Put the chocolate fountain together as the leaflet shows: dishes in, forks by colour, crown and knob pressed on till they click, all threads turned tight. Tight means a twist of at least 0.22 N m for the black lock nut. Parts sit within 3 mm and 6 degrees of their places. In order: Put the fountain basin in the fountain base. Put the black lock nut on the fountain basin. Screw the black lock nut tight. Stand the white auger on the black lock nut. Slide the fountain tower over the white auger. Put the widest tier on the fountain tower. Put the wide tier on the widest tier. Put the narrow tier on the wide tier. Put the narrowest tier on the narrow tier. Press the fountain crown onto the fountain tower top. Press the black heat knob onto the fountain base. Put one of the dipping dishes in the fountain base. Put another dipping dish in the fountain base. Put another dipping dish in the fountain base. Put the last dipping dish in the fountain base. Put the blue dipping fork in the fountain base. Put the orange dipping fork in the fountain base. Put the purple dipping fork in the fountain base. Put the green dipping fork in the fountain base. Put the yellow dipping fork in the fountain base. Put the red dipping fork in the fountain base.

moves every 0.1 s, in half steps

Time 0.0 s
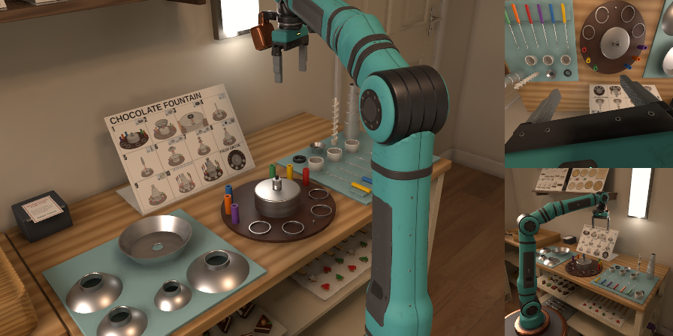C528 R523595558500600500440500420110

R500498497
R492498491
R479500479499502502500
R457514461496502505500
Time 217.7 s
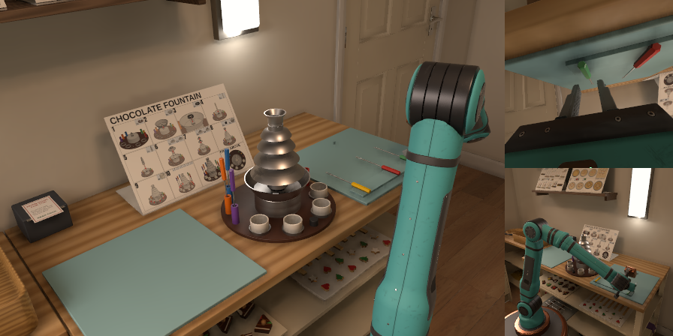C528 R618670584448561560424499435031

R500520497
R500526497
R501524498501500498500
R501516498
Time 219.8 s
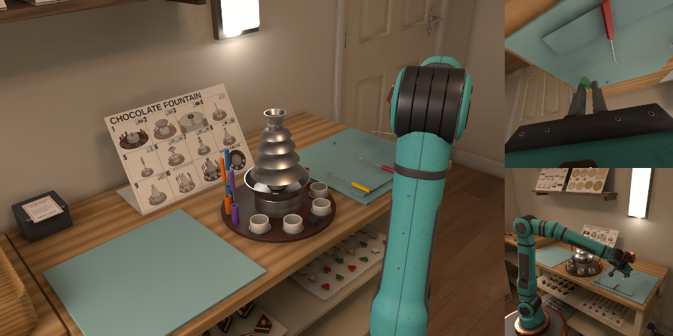C528 R606652582472580553412500453013

R427450484468530485500
R425458483468530488500
R425462483467532490500
R424466481467532490500
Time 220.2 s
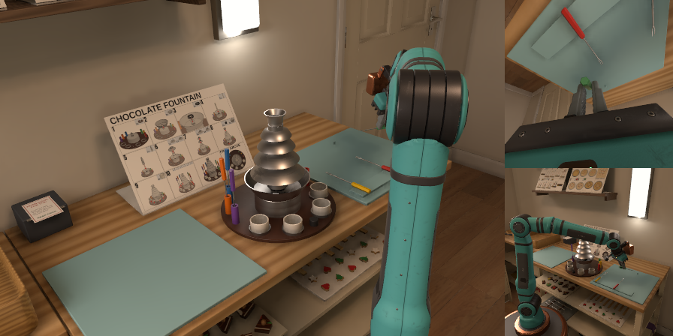C528 R592644579488591540404500471013

R424468481465530491500
R424470481466530494500
R422472480466530497500
R422474480464530498500
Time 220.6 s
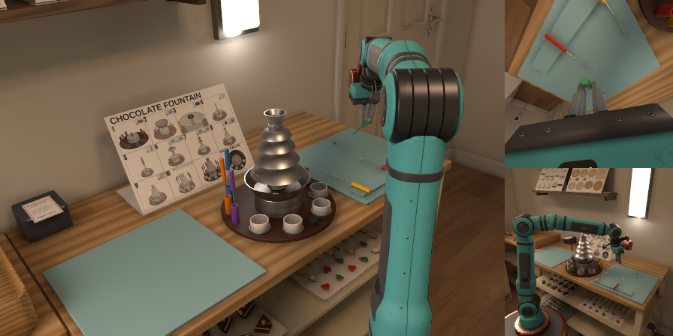C528 R580640577497597523401500487013

R420474479464530498500
R419476480465530501500
R416476478465530504500
R413476478464530505500
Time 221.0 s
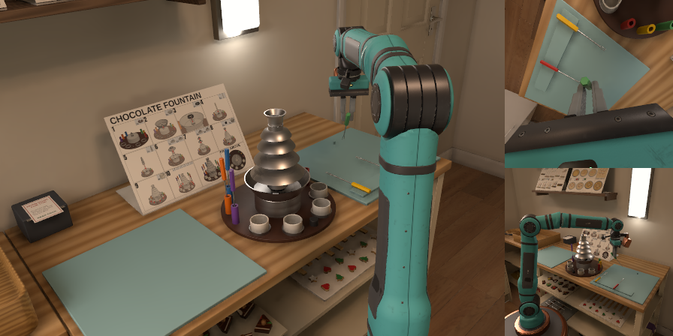C528 R566636573501600502400501506013

R412478479462530507500
R409478480464530508500
R408480478464530511500
R405480478465532512500
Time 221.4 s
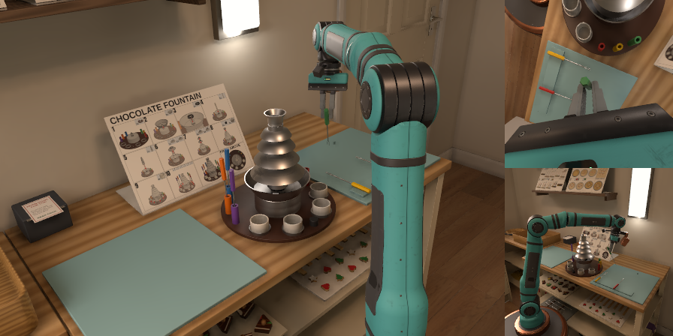C528 R548632570495597478404501527013

R399480479466532515500
R392480481467530517500
R388482480466530518500
R384488481467530519500
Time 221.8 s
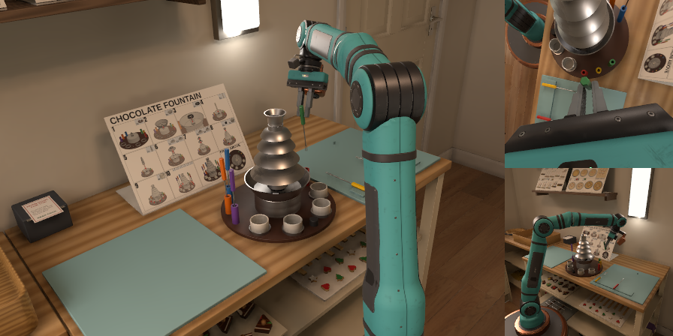C528 R529628566481590461411501545013

R381496482470528519500
R395506483476524519500
R422516486483518514500
R457520492490514512500
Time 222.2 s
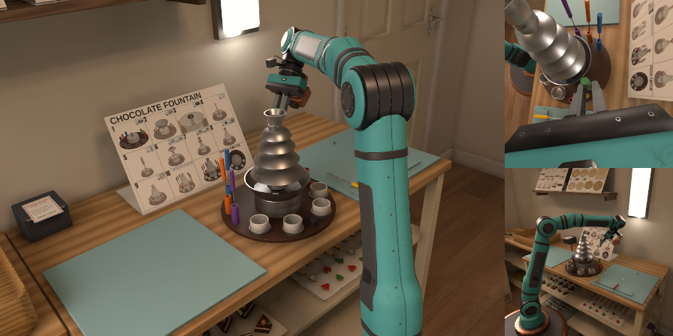C528 R510630564467581452418501558013

R480512496
hold
hold
hold
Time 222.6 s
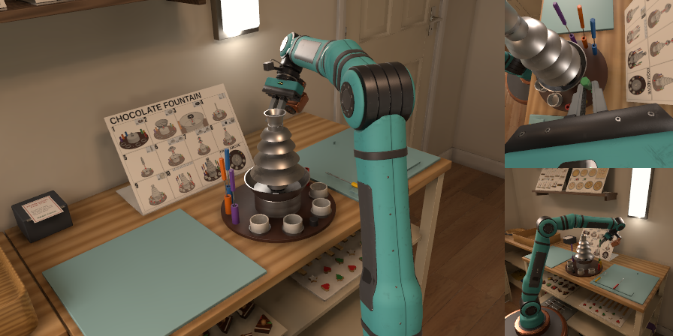C528 R508632564463579451420500561013

R500506497
R500514497
R500520497
R500524497
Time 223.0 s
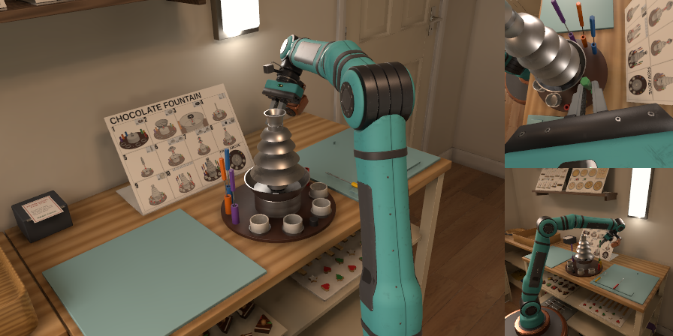C528 R508634564463579451420500561013

R498534499500500497500
R497544500498500496500
R496550502497500495500
R496550502
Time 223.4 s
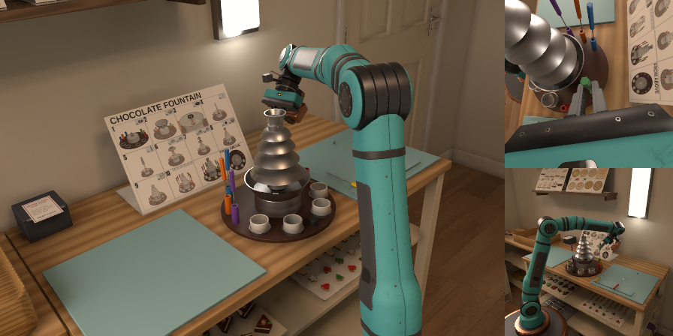C528 R507640564464579450420502561013

R497540500498500496500
R497528500
hold
R500504497
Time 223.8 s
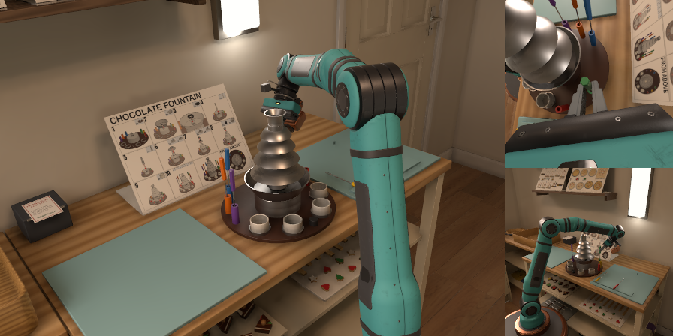C528 R506648564466579449420504560013

hold
hold
R500498497
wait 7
R500498497500500500512
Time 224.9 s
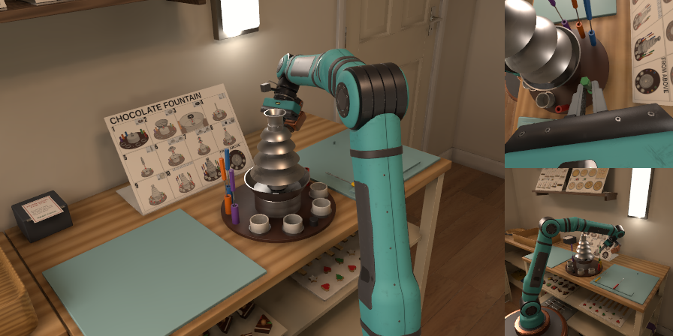C528 R506648564466579449420504560013

hold
hold
hold
R503492500
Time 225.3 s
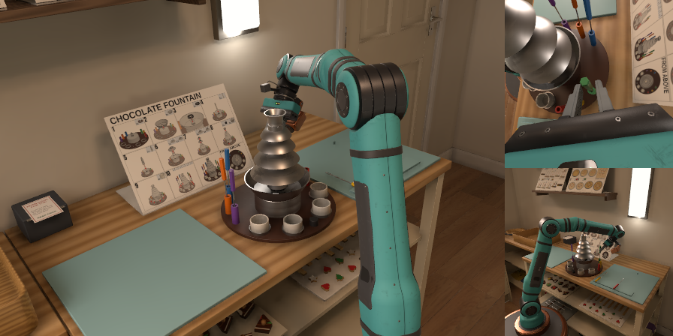C528 R506648564466579449420504560025

R511478509
R518464519
R524450521504496498500
R528448516510490495500
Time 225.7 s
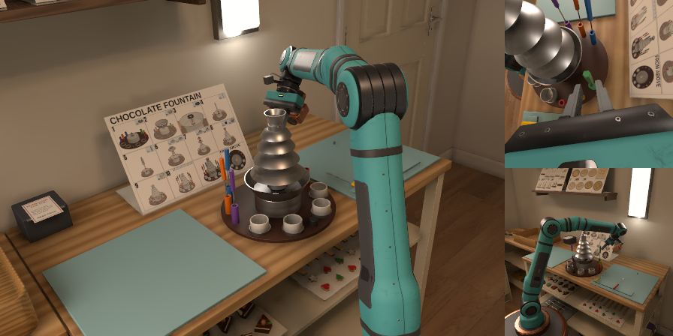C528 R510642568467580450420504559025

R543454503516484490500
R559466487522478487500
R571478476526474485500
R573490471530470484507
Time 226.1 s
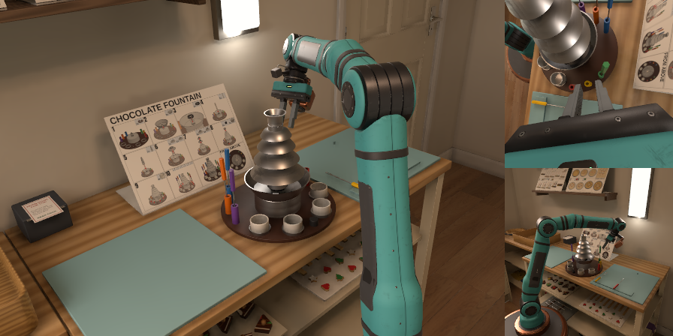C528 R520636566479588457413503549025

R573500471530470484500
R570506471532470485500
R566510473533470486500
R562510474535468488500
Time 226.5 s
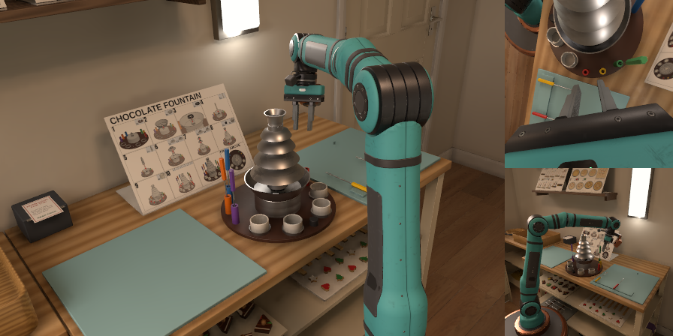C528 R532638561494596473405503532032

R558512476535468490500
R555512476536470492500
R554514478536470495500
R551514478536470495500
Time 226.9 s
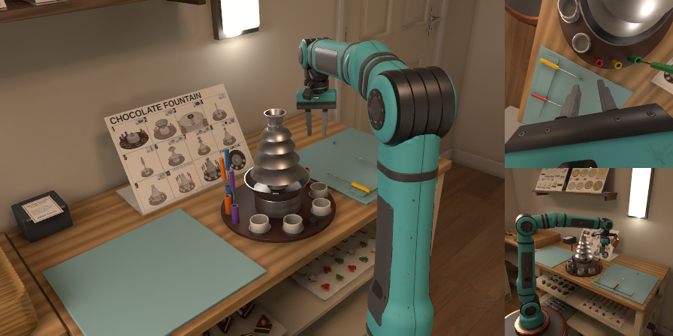C528 R542640558502600494401502514032

R548514478535470496500
R547516477535470499500
R547516477536468502500
R545518478537468503500
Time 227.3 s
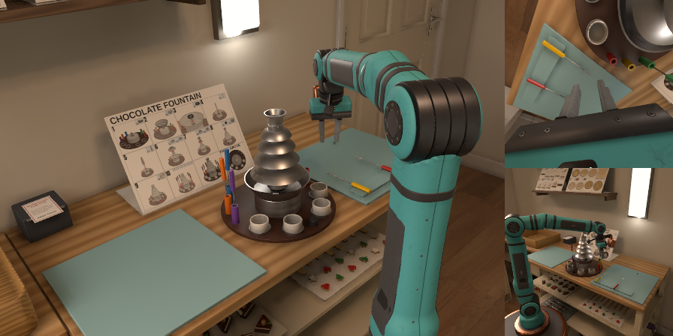C528 R550643555502599513400502497032

R542518479536470505500
R542518479534470506500
R542520479534470506500
R541522477535470509500
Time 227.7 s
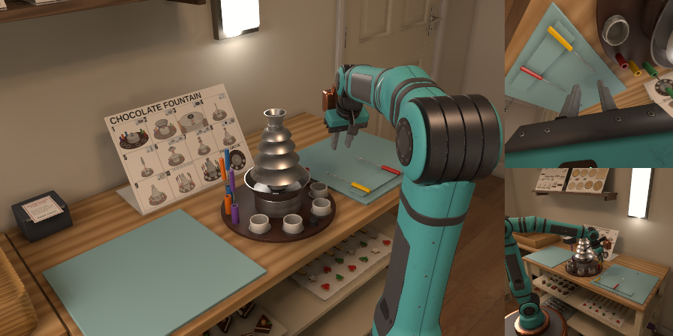C528 R558648551492593536403501476032

R539526476533470510500
R539528476534470513500
R537534476532470515500
R535538478532470515500
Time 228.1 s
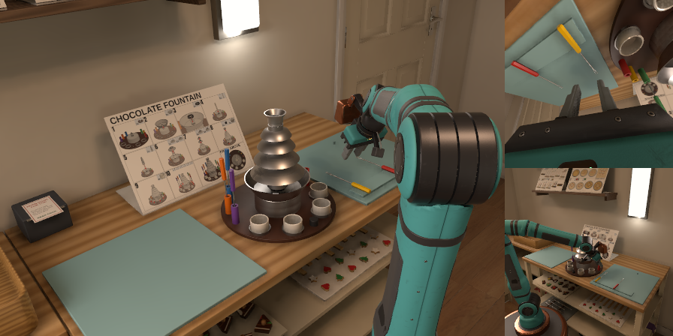C528 R565654547476583551409500458032

R534544479531470516500
R531548479528470516500
R526556483527470518500
R517558486525472517500
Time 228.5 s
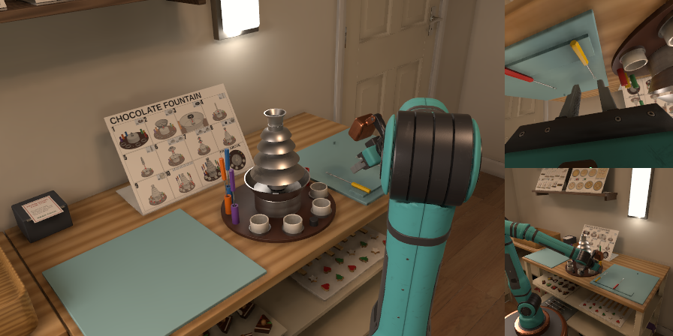C528 R570663543458569558419499442032

R511552491519478514500
R505540494515484510500
R501522496
R501508498
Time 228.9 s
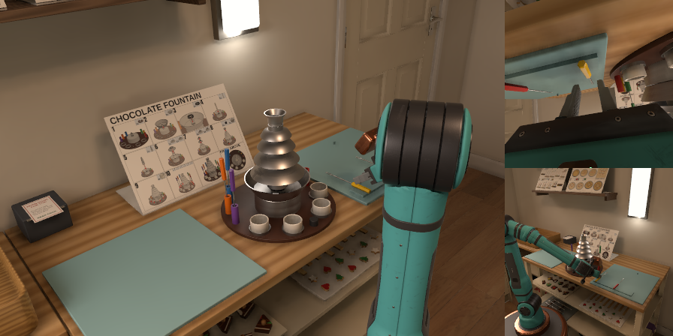C528 R571670543449562560424500435032

hold
hold
R500500497
R500510497
R500520497
